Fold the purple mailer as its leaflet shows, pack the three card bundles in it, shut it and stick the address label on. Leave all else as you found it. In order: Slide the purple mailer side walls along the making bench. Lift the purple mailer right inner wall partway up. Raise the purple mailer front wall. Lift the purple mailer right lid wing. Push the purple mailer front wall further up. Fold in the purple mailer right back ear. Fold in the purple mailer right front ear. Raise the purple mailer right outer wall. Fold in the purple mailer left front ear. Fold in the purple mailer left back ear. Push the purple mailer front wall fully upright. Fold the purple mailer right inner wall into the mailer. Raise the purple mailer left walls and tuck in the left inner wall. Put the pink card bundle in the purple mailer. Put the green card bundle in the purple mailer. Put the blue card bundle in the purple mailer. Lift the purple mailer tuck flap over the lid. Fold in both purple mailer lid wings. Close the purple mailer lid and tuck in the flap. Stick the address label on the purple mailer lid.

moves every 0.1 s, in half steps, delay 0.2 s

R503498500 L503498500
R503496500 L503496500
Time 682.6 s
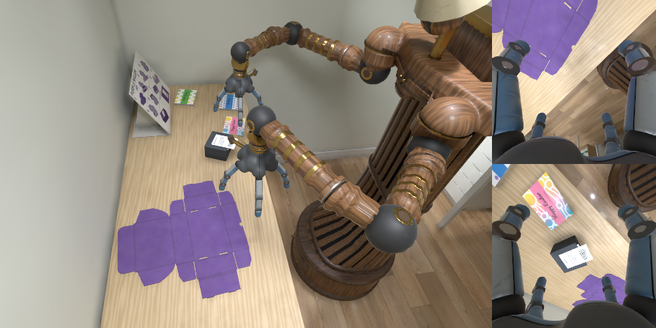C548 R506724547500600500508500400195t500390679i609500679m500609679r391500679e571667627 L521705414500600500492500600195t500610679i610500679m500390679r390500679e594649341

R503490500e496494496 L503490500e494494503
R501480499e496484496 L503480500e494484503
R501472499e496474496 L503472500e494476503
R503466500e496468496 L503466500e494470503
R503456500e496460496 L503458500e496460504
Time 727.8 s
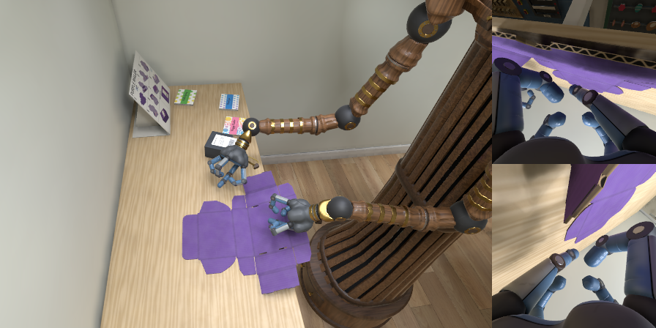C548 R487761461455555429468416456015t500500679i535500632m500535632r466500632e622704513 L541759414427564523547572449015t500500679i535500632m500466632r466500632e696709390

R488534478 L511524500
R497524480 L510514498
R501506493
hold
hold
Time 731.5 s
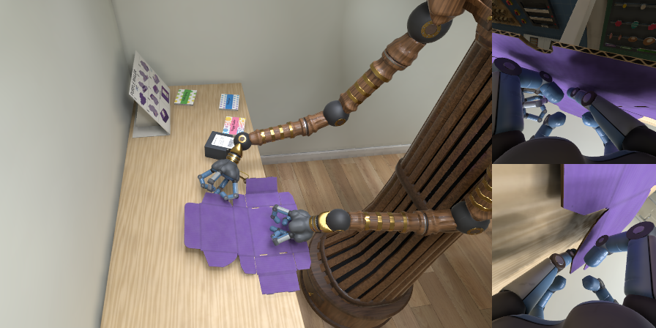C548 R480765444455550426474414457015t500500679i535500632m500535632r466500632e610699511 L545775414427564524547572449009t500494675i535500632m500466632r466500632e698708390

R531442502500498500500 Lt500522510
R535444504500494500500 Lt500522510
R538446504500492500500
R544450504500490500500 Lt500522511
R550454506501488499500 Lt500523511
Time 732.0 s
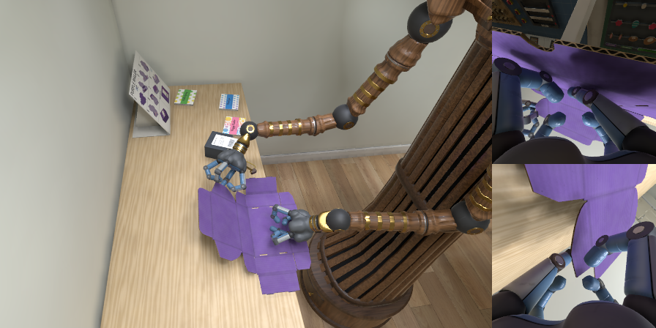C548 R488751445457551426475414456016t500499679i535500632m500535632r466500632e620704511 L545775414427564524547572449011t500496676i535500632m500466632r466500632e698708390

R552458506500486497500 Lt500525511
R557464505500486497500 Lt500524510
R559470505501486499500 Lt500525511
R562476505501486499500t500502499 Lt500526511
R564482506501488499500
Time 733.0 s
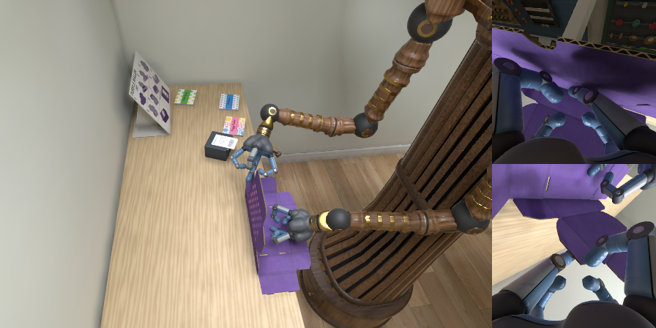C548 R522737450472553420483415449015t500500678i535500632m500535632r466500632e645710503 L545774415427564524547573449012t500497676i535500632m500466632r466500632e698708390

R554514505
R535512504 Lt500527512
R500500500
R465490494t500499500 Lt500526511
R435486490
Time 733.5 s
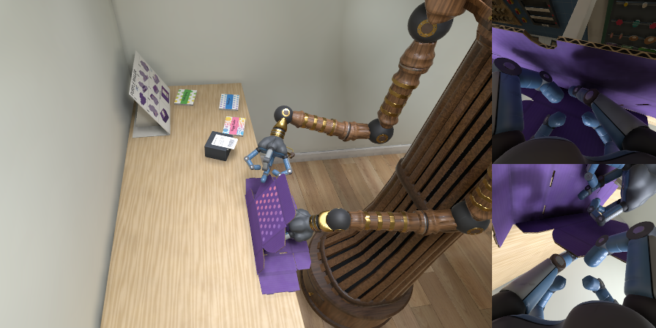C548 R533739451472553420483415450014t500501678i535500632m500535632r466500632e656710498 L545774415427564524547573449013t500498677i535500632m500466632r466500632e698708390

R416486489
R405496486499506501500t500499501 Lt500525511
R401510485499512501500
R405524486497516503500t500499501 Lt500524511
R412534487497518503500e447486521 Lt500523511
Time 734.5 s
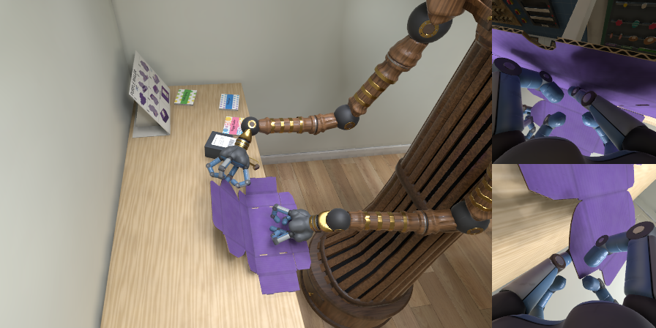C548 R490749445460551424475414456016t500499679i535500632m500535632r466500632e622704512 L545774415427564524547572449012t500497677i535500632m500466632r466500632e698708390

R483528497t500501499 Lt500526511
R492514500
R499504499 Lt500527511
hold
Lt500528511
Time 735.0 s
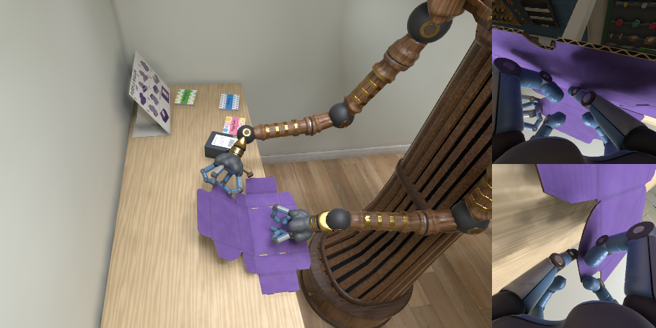C548 R483757445456550426474414457015t500500678i535500632m500535632r466500632e616702512 L545774415427564524547572449012t500497677i535500632m500466632r466500632e698708390

R501498504 L504516499t500528512
R503498525 L504510499
R506498548500498500500 L504504499
R511496552503490503500 L504500499
R515492542504482504500 L506496497
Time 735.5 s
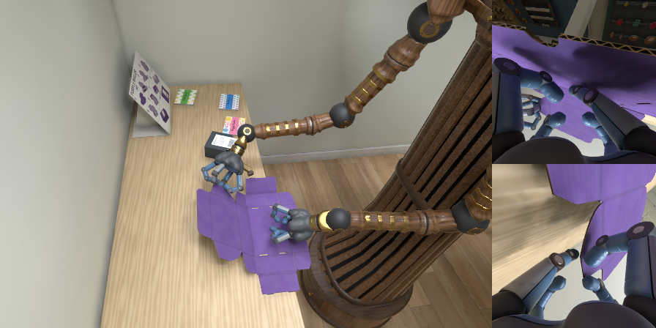C548 R484757449456550426474414457015t500500678i535500632m500535632r466500632e617703512 L545773415427564524547573449015t500500679i535500632m500466632r466500632e698708390

R519486529506474506500 L510492496
R524484518510468507500 L515490496
R533484509510466507500 L518488495t500517506
R537482502510466507500 L523486497497500500500t500510503
R541482492510464507500 L530492498t500506502
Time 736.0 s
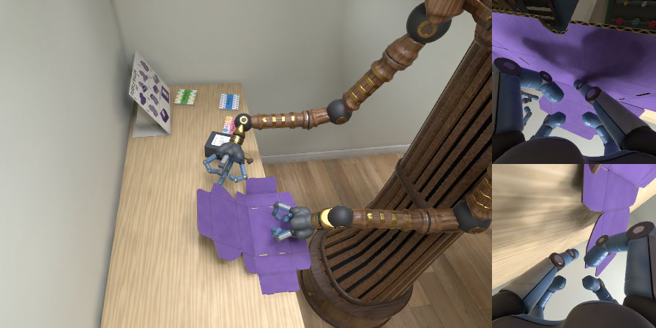C548 R490755458469553421489416447015t500500678i535500632m500535632r466500632e615701517 L546770415427564524547572449029t500514685i535500632m500466632r466500632e700708390

R546484484511464505500 L537496499t500501500
R556488474511466505500 L544498498499500501500t500495498
R567494462509464506500e500500503 L547500498t500493498
R570506456509464506500e501500499 L548502496497500503500t500484494
R567514456510466507500e501500493 L547500495t500486494
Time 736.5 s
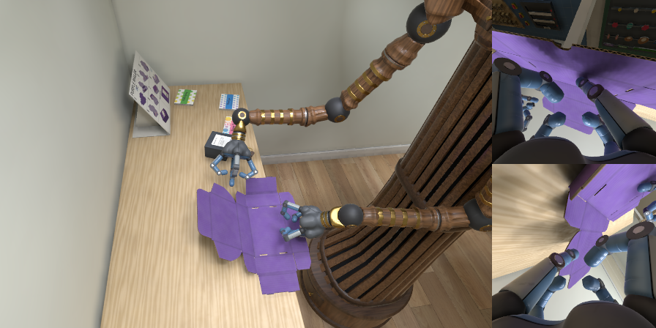C548 R503751454491560420513421440015t500500678i535500632m500535632r466500632e613700518 L555768414427564523547571448032t500517686i535500632m500466632r466500632e709706391

R559520459509466508500 L547502495496500501500t500489495
R549520464509464508500 L547504495494500503500t500495497e541482512
R539518468510464507500 L548506494493500504500
R532516470510466507500 L548504494493500504500
R528514471510468507500 L548504496494502503500
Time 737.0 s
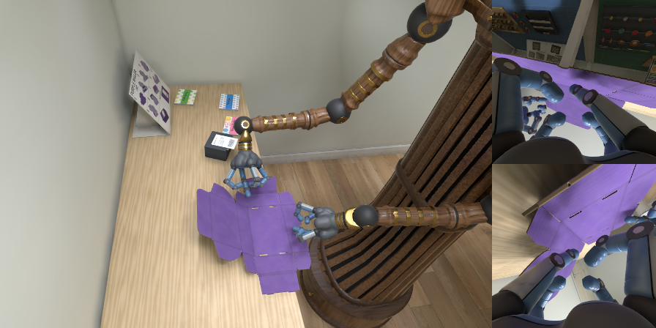C548 R519756443512567426539429442015t500500678i535500632m500535632r466500632e613700517 L568769413425563520545570445015t500500679i535500632m500466632r466500632e721701393

R526512470510468507500 L547506495493502504500
R525510471509466508500 L545508494493502504500
R524510470509466508500 L542512494493502504500
R521508470511468508500 L535516495493502504500
R521506470511468508500 L531520497493502504500
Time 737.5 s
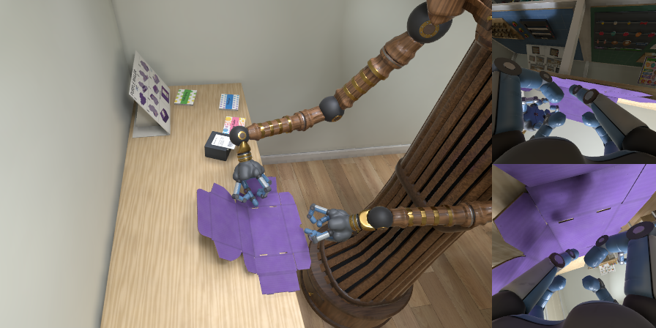C548 R527760435529574439561437452015t500500678i535500632m500535632r466500632e605697515 L581770411423562517541568440015t500500678i535500632m500466632r466500632e733695392

R521504470509466508500 L525522497493502504500
R521504470509466508500 L521522495494502503500
R521504470510468507500 L507524496496502501500
R519508471510470507500 L491524497
R512524479506478506500 L483524497
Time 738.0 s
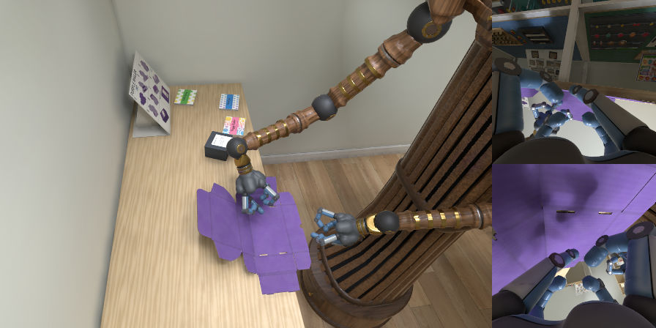C548 R533763427540582460580447471015t500500678i535500632m500535632r466500632e593690508 L587777410422560515538565434015t500500678i535500632m500466632r466500632e737693390

R508538489503488503500 L486524497
R506526497 L493514499
hold
hold
hold
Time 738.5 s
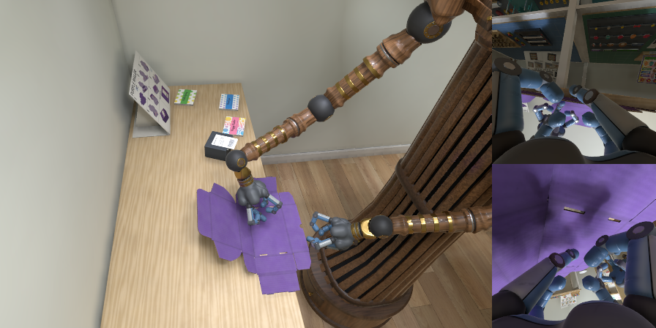C548 R535769424542585467584450478015t500500678i535500632m500535632r466500632e590688504 L584782409422560515538565434015t500500678i535500632m500466632r466500632e733695389

hold
hold
R500500500
L501500501
hold
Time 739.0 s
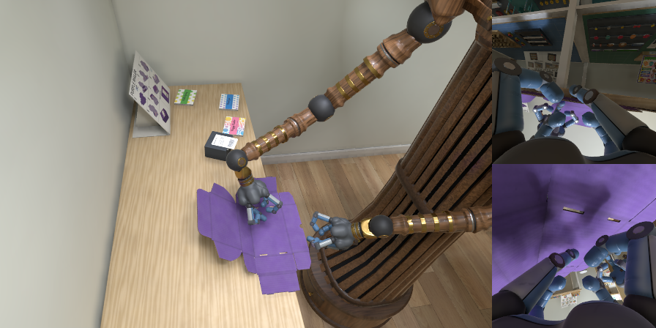C548 R535769424542585467584450478015t500500678i535500632m500535632r466500632e590688504 L584782409422560515538565434015t500500678i535500632m500466632r466500632e733695389

R501498501
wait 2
R503514500 L487498499
R503530500501500501500 L473498496
R501528499 L469498495
R500516500 L473498496
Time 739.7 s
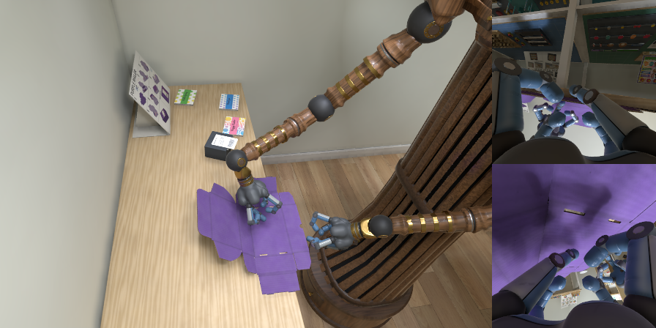C548 R535771424542585467584450478015t500500678i535500632m500535632r466500632e590688503 L582782409422560515538565434015t500500678i535500632m500466632r466500632e731697389

R503512500 L480498497
R506512500 L487498499
L496492499
R508508500 L499482499
Rt500491506 L501474499
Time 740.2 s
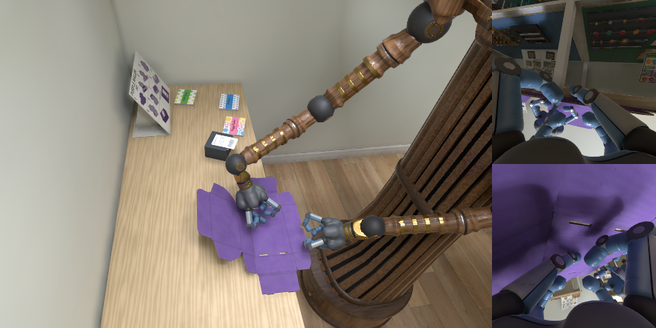C548 R534775424542585467584450478008t500507674i535500632m500535632r466500632e589687502 L576782409422560515538565434015t500500678i535500632m500466632r466500632e727699389

Rt500490506 L503468500e510494515
Rt500487508 L501462501e509494517
Rt500485509 L494458500e506498508
Rt500484509 L487456499t500496498e499502504
Rt500479511 L479456496e492504503
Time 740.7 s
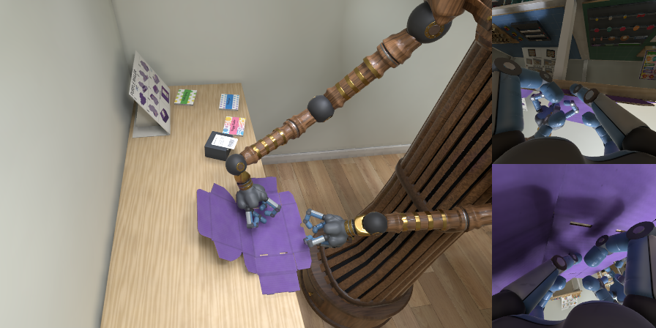C548 R534775424542585467584450478006t500509673i535500632m500535632r466500632e589687502 L576775408422561515538565434018t500503680i535500632m500466632r466500632e729697391

Rt500477511 L469458495
Rt500477512 L460462495t500493497
Rt500477511 L453470494t500492496
Rt500478511 L450476494t500490495
Rt500477511 L450484494
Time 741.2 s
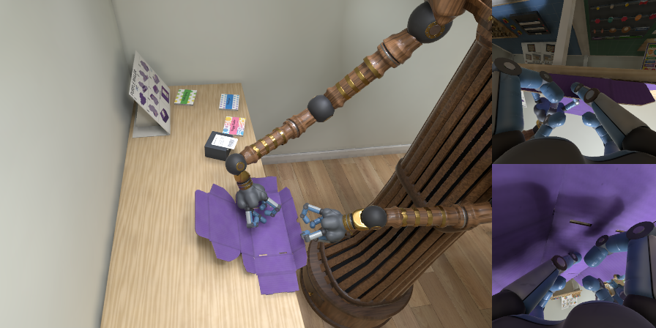C548 R534774424542585467584450478008t500507675i535500632m500535632r466500632e589687502 L570765408422561515538565434021t500506682i535500632m500466632r466500632e726699392

Rt500477511 L452494495t500491495
Rt500476511 L456504496
Rt500475511 L462510496
Rt500474512 L469514498
Rt500475512 L475516498
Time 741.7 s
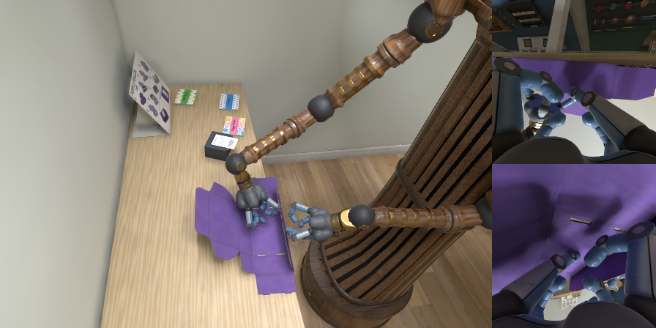C548 R534774424542585467584450478011t500504676i535500632m500535632r466500632e589687502 L557762406422561515538565434010t500495676i535500632m500466632r466500632e715703391

L482512499
Rt500473512 L489510500t500502501
Rt500472512 L494506500t500503502
Rt500471512 L500500500t500505503
Rt500470512 L518488504t500506504
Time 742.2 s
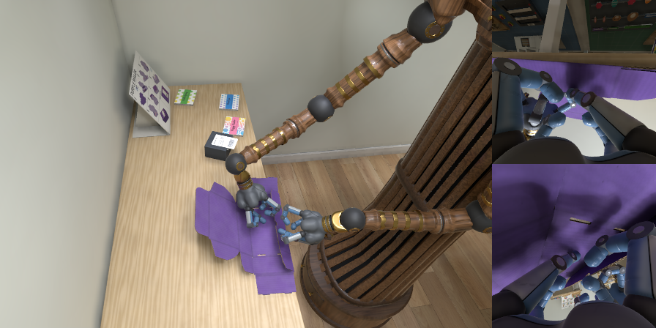C548 R534774424542585467584450478011t500504676i535500632m500535632r466500632e589687502 L551766405422560515538565434007t500492674i535500632m500466632r466500632e709705390

Rt500469512 L540478505t500507504
L560480508t500507504
Rt500472513 L568492510t500506503
Rt500471513 L569512512t500507503
L564526509
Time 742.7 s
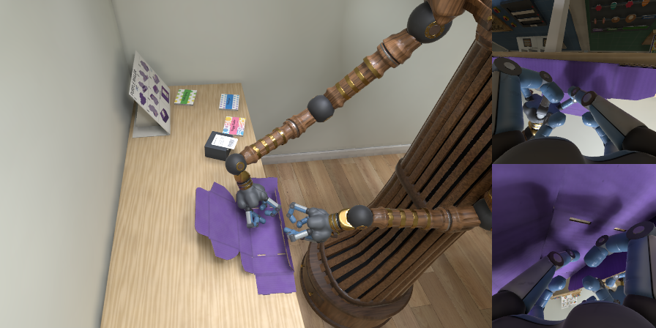C548 R534774424542585467584450478013t500502676i535500632m500535632r466500632e589687502 L559762406422560515538565434012t500497677i535500632m500466632r466500632e717703391

Rt500472512 L538520504t500499500
L513508501t500497499
hold
L501500501
hold
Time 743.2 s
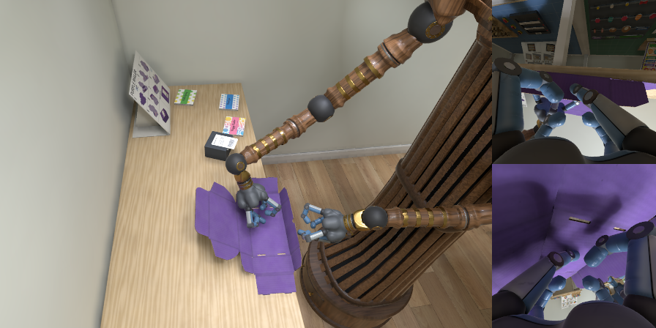C548 R534774424542585467584450478013t500502676i535500632m500535632r466500632e589687502 L572766408422560515538565434016t500502680i535500632m500466632r466500632e727698391

hold
Rt500473512
Rt500474512 L500500503
Rt500475512
Rt500476512
Rt500477511
Rt500474511
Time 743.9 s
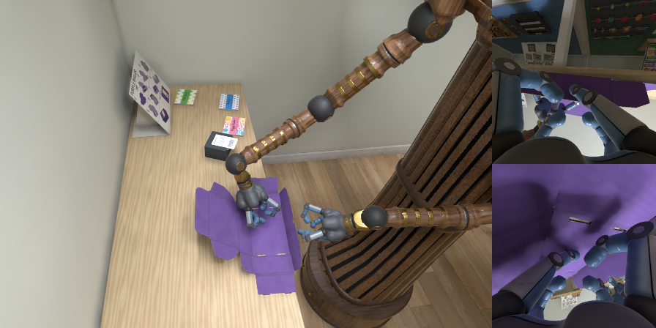C548 R534774424542585467584450478012t500503676i535500632m500535632r466500632e589687502 L572766408422560515538565434015t500500679i535500632m500466632r466500632e727698391

R509508503 L507494498501500499500e504498510
R509492503 L517486497501500496500e513492510
R504476507501502501500t500478511 L517478497501500493500e510494504
R499462510499506501500t500484508 L508474497501500487500e497502500
R495458520499516499500t500489505 L494468497503502483500e477512500
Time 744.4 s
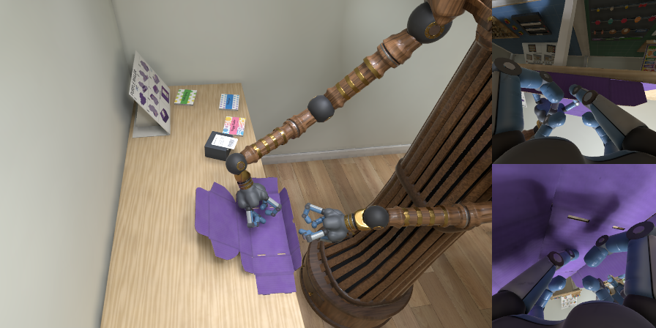C548 R535773424542585467584450478017t500498679i535500632m500535632r466500632e590688503 L573765408423561515539565435015t500500679i535500632m500466632r466500632e729697392

R489460531500528497500t500505498 L480460497504502479500
R488464538499534496500t500514495e530518538 L467462496504502476500
R488466538497536494500t500517493 L457472492504502476500
R485470538497536494500t500512495 L452482489504502476500
R484472537500534494500t500506497 L453488491504502476500
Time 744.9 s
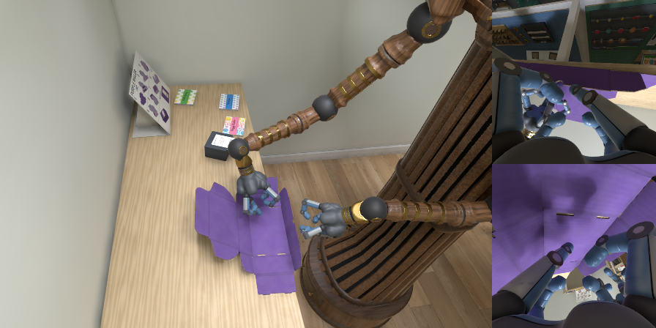C548 R532762430536584459577449462027t500488684i535500632m500535632r466500632e597692511 L571756407434573518548559436015t500500679i535500632m500466632r466500632e721701392

R481472537500534494500 L457494492505502474500
R478476537499536496500t500499500 L462500496507502476500
R474478539500536497500t500500499 L465504499507502476500
R469482537501536496500 L468508502505502477500
R462484539499536496500 L468510502505502477500
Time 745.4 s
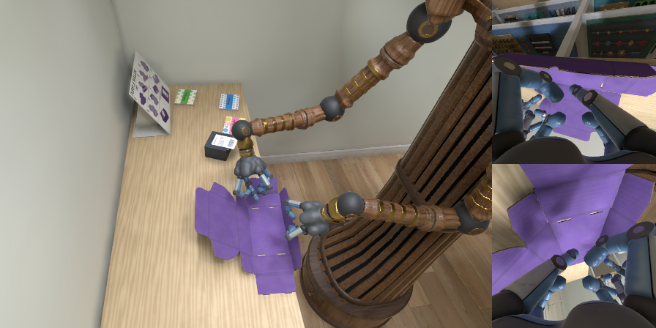C548 R526754440523582447557445439015t500500679i535500632m500535632r466500632e607698516 L559754405452585523560550437015t500500679i535500632m500466632r466500632e696709389

R455488540500536497500t500500501 L466510501505502474500
R444494543500536497500 L463510501507502476500
R437504545499536499500 L460514501507502476500
R436516543500536500500 L462516499507502476500
R441528541499536501500t500499500 L463516498505502477500
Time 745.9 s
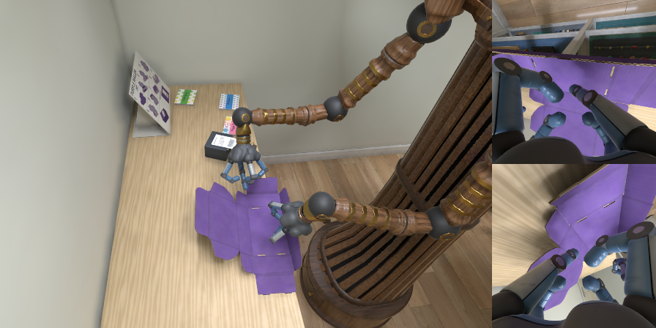C548 R513751452507581442531443424015t500500679i535500632m500535632r466500632e610699519 L550758406473592528569539439015t500500679i535500632m500466632r466500632e672710385

R461544529497536503500 L467518496505500480500
R486556514497536503500t500500499 L473522496505500483500
R510564501499538504500 L480528497504500487500
R524572493499538504500 L489532497503500491500
R527558490500528503500 L496526499501500496500
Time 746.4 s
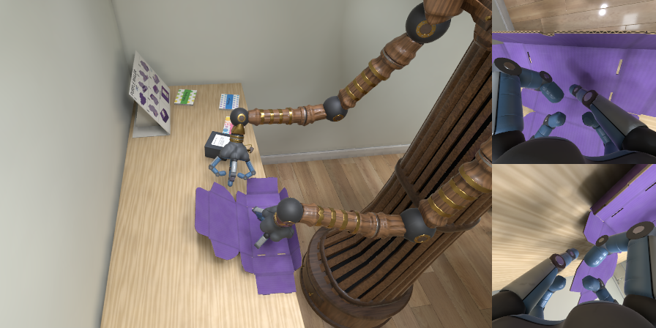C548 R499761461487580441503441419015t500500679i535500632m500535632r466500632e612700518 L540764406493594533575527440015t500500679i535500632m500466632r466500632e650707381

R515526493500514503500
hold
hold
hold
R505498489 L501512499
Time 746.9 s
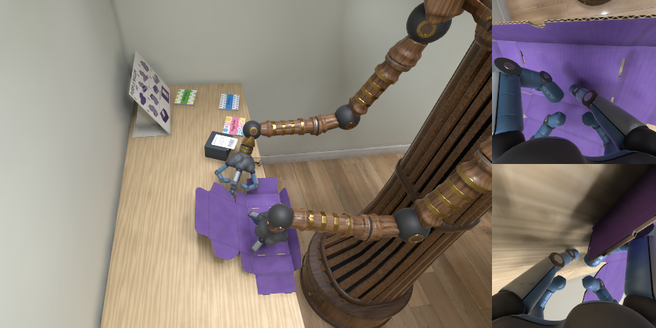C548 R502772460474579444488440421015t500500678i535500632m500535632r466500632e624705513 L538769406497594534576524440015t500500679i535500632m500466632r466500632e645706380

R511496477 L500524497500502500500
R512496473 L501522499
R510494476 L501516499
R510492484 L503514500
R513488493 L503516500
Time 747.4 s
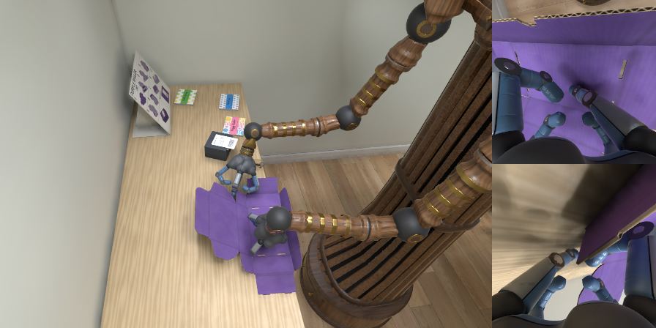C548 R504772456474579445488440421015t500500678i535500632m500535632r466500632e625705511 L538773406498594534576524439013t500498678i535500632m500466632r466500632e644706380

R521478501503498500500 L500514500t500505503
R533466504504494501500
R538462498511488503500
R542462488518482507500t500501500
R538466475519476510500 Lt500508504
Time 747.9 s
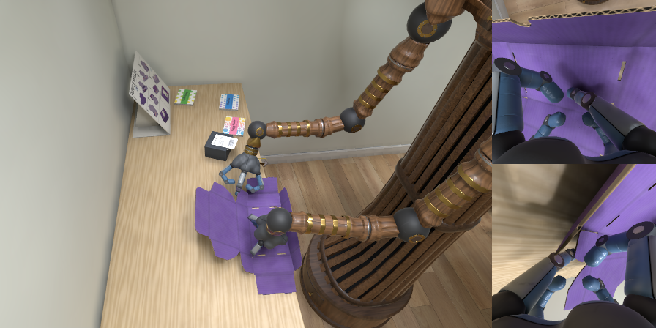C548 R510766455475580446491442419015t500500678i535500632m500535632r466500632e631707509 L538774405497594534576524439008t500493675i535500632m500466632r466500632e644706380

R533472468516474510500 Lt500509505
R522482469510474513500 Lt500511506
R514490471503476514500 Lt500514507
R511494474500478514500 Lt500514507
R511494474500480514500 Lt500516508
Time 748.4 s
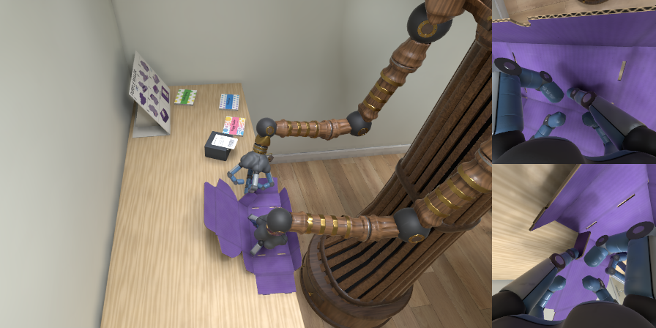C548 R518759449477585452513454412016t500499679i535500632m500535632r466500632e635708506 L538774405497594534576524439008t500494675i535500632m500466632r466500632e644706380

R507498473500480514500t500502499 Lt500514507
R504502473502480516500 Lt500514507
R501502473502480516500
R500502472500480514500 Lt500514508
R497506475500482514500
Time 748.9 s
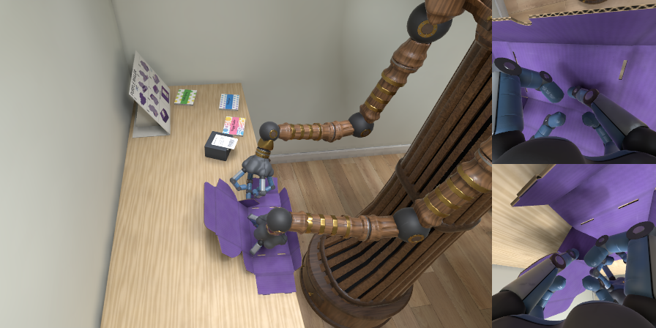C548 R519759441475582448539460417015t500500679i535500632m500535632r466500632e637709505 L538774406497594534576525439011t500496675i535500632m500466632r466500632e644706380

R494510475502484513500 Lt500515508
R493512476502486513500 Lt500516509
R491512475500486511500 Lt500517509
R490520473499492507500 Lt500519509
R483524475500498503500t500499500e468492513 Lt500520509
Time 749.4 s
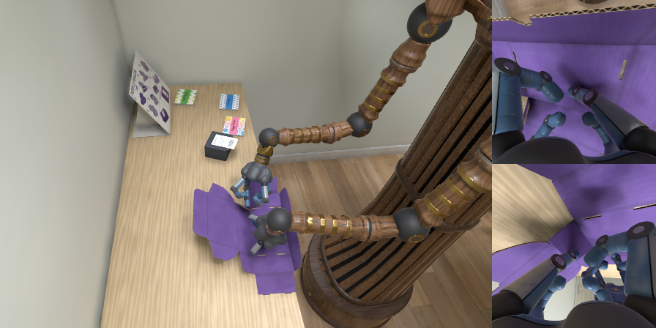C548 R518761435474580446555466424014t500501678i535500632m500535632r466500632e635708505 L538773406497594534576525439011t500496676i535500632m500466632r466500632e644706380

R484522482 Lt500521510
R490512493t500498501 Lt500519509
R509490508 Lt500520510
R523470522 Lt500521510
R523470528499508496500
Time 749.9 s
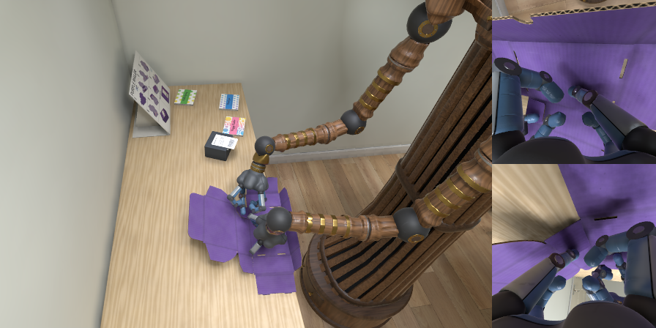C548 R514766429474579445559468426014t500501678i535500632m500535632r466500632e629707507 L537773406497594534575525439012t500497677i535500632m500466632r466500632e644706380

R516478529500514489500 Lt500522510
R510484530500516486500 Lt500523510
R509486531498518484500
R505490530498520484500 Lt500524510
R503494528500522483500
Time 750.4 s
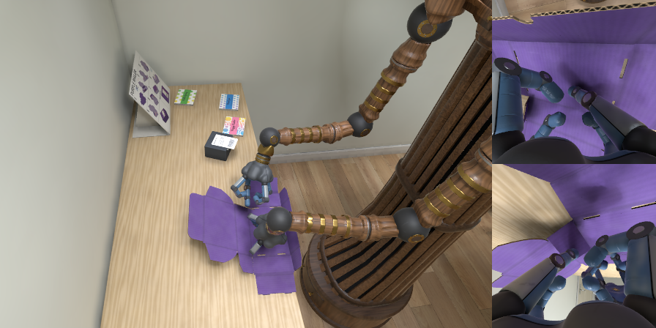C548 R519760436474580446550464421015t500500679i535500632m500535632r466500632e636709505 L537773406496594535575525439012t500497677i535500632m500466632r466500632e644706380

R500496528498522482500 Lt500525510
R499498530498522482500 L507516498
R495500526500522483500 Lt500523511
R492504523500522486500 Lt500522510
R489506523500520486500
